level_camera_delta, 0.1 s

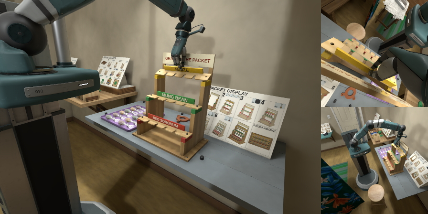R 110 64 817, 29 90 31, -67 42 -61, 0, tips 14 38 124, 16 54 125, 6 45 63. Base. Camera 446, 1 33 95, 100 -4 0

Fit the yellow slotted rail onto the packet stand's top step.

R501502502501500500500t501507498i501492497m500500500 B500500500
